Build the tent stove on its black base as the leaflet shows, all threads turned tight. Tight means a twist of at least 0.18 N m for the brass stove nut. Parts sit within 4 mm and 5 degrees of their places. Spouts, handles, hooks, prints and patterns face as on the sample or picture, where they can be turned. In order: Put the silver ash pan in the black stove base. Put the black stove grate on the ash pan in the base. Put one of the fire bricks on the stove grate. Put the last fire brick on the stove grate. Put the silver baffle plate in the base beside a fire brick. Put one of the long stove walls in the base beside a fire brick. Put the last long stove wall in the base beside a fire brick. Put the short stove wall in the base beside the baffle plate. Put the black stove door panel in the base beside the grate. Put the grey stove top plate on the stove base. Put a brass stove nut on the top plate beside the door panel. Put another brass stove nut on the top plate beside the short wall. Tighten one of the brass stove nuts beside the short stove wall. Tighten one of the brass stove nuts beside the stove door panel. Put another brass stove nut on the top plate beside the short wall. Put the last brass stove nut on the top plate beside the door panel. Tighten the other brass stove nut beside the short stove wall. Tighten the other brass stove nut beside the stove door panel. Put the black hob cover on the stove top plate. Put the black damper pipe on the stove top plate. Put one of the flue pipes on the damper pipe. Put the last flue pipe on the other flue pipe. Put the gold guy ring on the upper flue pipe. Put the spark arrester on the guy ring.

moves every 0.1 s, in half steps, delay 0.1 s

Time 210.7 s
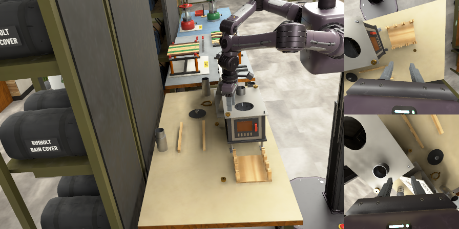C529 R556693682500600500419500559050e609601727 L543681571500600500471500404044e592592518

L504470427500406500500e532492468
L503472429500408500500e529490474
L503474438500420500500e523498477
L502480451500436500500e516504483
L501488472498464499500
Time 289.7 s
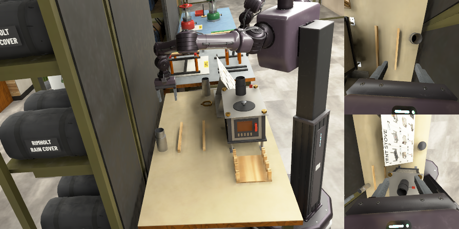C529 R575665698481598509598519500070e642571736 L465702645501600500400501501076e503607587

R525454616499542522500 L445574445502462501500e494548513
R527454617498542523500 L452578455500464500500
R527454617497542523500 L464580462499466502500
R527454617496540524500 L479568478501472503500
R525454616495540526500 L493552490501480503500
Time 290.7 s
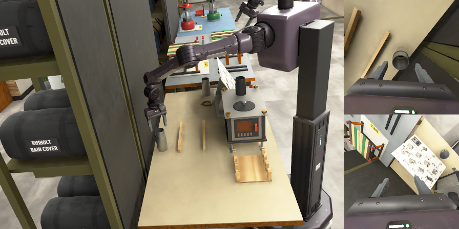C529 R587639763451584525552551431070e694592741 L449732630500600500410500456076e501623593

R523456606489532526500
R519464585490526522500 L503498499
R515474561493518516500
R509484530496510509500
hold
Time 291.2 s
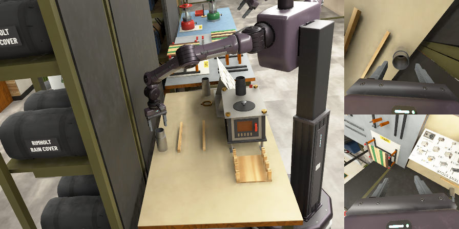C529 R593629790442575531520550416070e699598740 L449732630500600500410500456076e501623593

R501498498502500501500
hold
hold
hold
R502498496
L504498502
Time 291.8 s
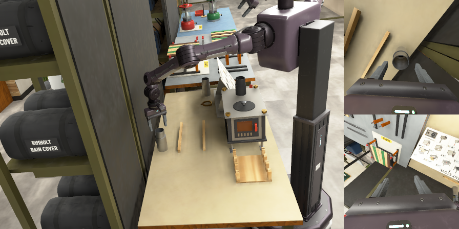C529 R593628791441574532518550415070e699598740 L449732630500600500410500456076e501623593

R502498496
hold
hold
L505512498
L506528496
L506540496
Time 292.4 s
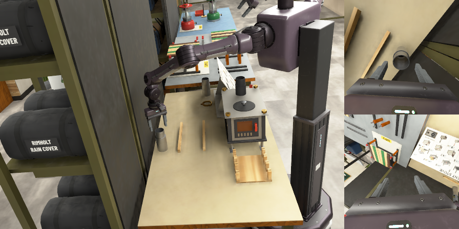C529 R592628791441574532518550415070e699598740 L449733630500600500410500456076e501623593

L503542499
L503536499
L503526499
L503514497
hold
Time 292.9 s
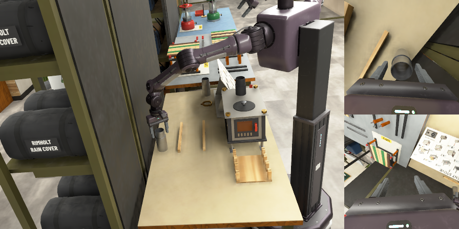C529 R592628791441574532518550415070e699598740 L449744630500600500410500456076e502629597

hold
L501496498502498501460
L500498500500500500460
L503498499500500500460
hold
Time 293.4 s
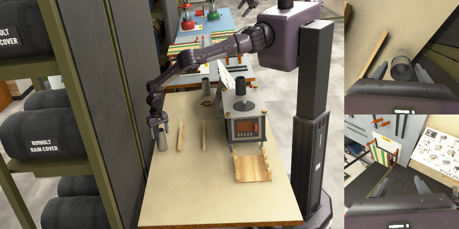C529 R593628791441574532518550415070e699598740 L449744629500600500410500456076e502630598

hold
hold
hold
L503498499500500500460
L503498499500500500460
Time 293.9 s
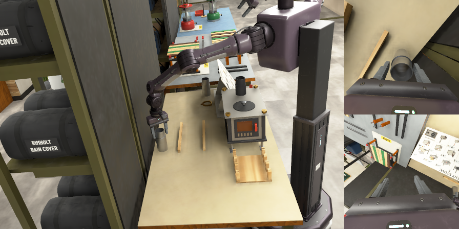C529 R592628791441574532518550415070e699598740 L449744629500600500410500456059e502629597

L503498499500500500490
L503498499500500500490
L503498499500500500490
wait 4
L503474499500502500500
L507446503500508500500
L528420517500518500500
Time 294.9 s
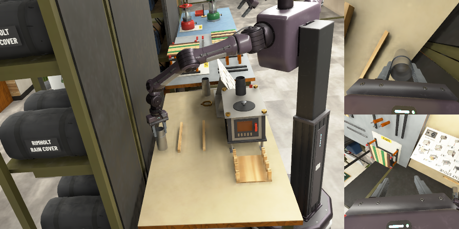C529 R592628791441574532518550415070e699598740 L449742630500600500410500456052e502628596

L552406530500530500500
L571406542500536500500
L585416551501538498500
L591424556501538498500
L592430558498538499500e501470498
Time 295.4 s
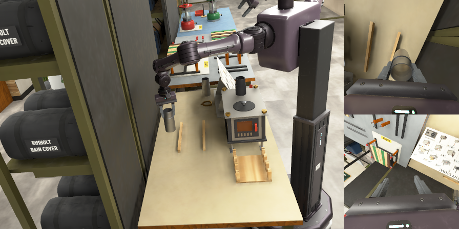C529 R593628790441574532518550415070e699598740 L467717640500600501401500487052e503616584

L594434559498538499500
L598434561501538498500
L599434559501538498500
L597434558500538500500e494462543
L596434560500538500500e495448555
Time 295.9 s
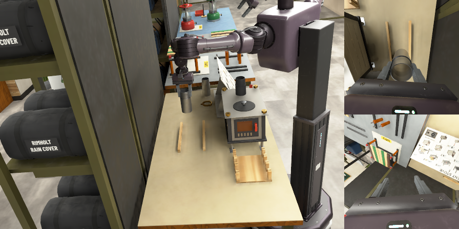C529 R592628791441574532518550415070e699598740 L493699657499600500403499523052e503610586

L596436560499538497500e499442565
L599436559499538497500e506438570
L597434558500536500500e514432572
L595434557500536500500e521432575
L595436557501538498500e530432575
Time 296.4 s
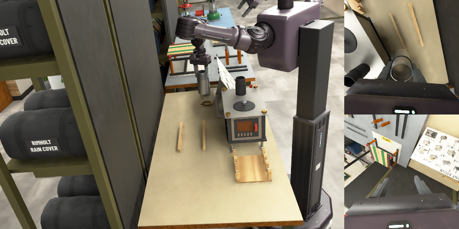C529 R593628791441574532518550415070e699598740 L516683672499600500415500553052e504593602

L595436557501538498500e537438575
L594434559501538498500e547434571
L593436557501538498500e553438567
L588440554503534499500e551454562
L571450542503528499500
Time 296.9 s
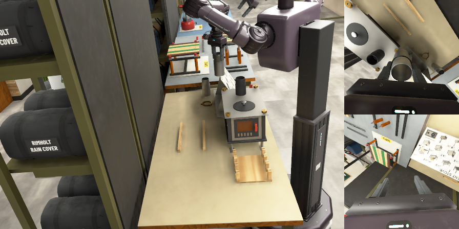C529 R593628791441574532518550415070e699598740 L545664690500600500443500582052e516575622

L551462529500522500500
L525480513
L506494501501502498500
hold
hold
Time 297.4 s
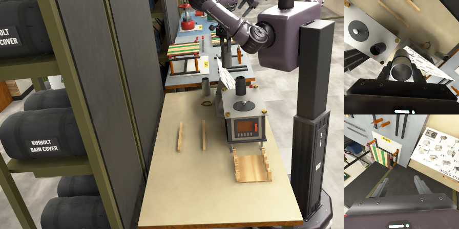C529 R593628791441574532518550415070e699598740 L555658696500600500454500589052e523570630

hold
hold
hold
hold
L498498495
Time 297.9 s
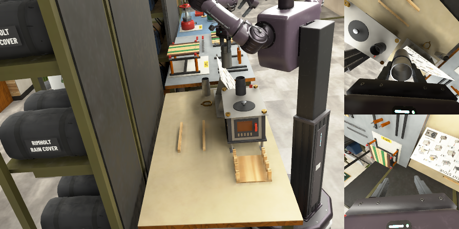C529 R593628791441574532518550415070e699598740 L555658696500600500454500589052e523570630

hold
hold
hold
B500499502
B499495508
B499490518
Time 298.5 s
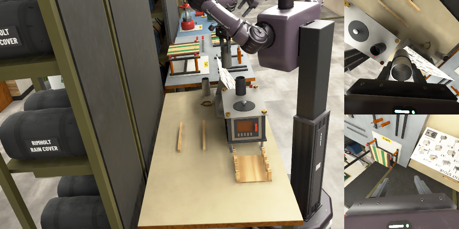C529 R593628791441574531518550415070e699598741 L554658696500600500454500589052e523570629

B498485528
B497480536
B497476544
B497472551
B497468558
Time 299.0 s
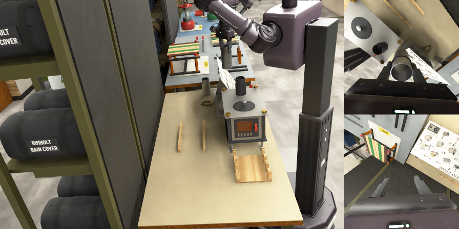C529 R581628791438574524528550418070e693598753 L554658692500600500444500583052e531570622

B497465564
B497462569
B497460573
B497458576
B496457578
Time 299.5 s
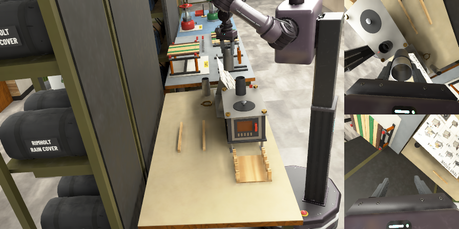C529 R557628787433574508548550428070e674598779 L556658684500600500425500566052e551570611

B496457579
B497457578
B497458576
B497460574
B497462571
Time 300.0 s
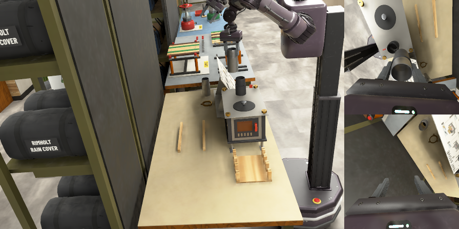C529 R531628774434574487567550445070e645598801 L561657676500600500409500540052e578570604

B497464566
B497467560
B497471554
B497475546
B497479538
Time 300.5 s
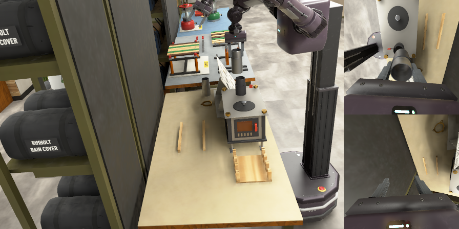C529 R513628758439574471579550464070e617598813 L566658670500600500401500516052e601570605

B498484530
B499489521
B499494512
hold
hold
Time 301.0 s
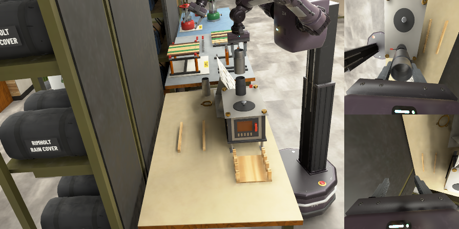C529 R507628750443574465582550472070e604598815 L569658668500600500400500506052e610570607

hold
hold
hold
L502516501
L502532501
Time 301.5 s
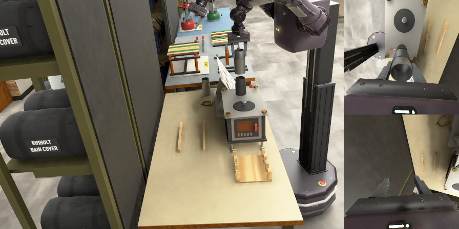C529 R507628750443574465582550472070e605598815 L569658668500600500400500506052e610570607

L504524500
hold
hold
hold
hold
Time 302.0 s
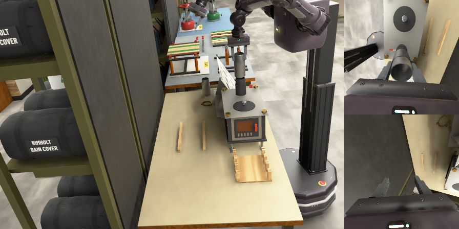C529 R507628750443574465582550472070e605598815 L569662669500600500400500506052e608572607

hold
L502498496
R503498497
L502498496
hold
